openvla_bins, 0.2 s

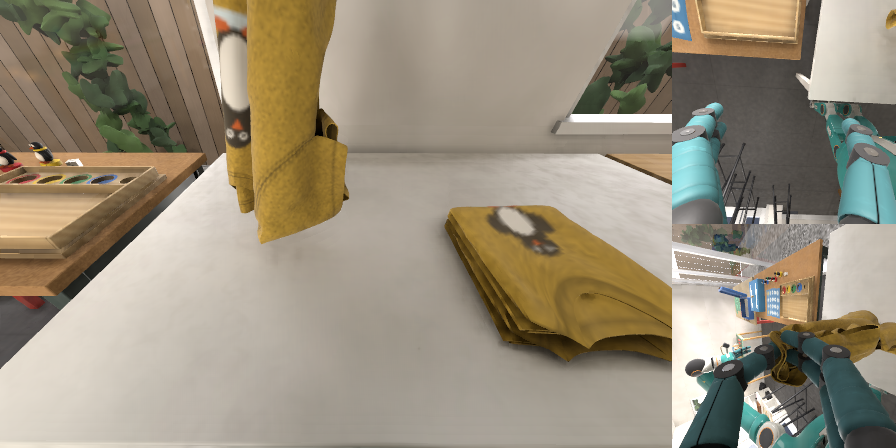R -22 -373 129, -82 35 44, 56 62 55, 0, tips 0 -8 146, 12 5 146, -12 5 147. L -466 -168 31, 0 79 61, 100 0 0, 126, tips 0 75 145, 12 -74 147, -12 -74 147. Base. Head 0 38. Camera 268, 0 -79 -61

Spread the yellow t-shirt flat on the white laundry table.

125 104 107 131 130 139 0 128 128 128 128 128 128 128 128 128 128 128 128 128 128 128 255 128 128 128 128 128 128 128 128 128 128 128 128 128 128
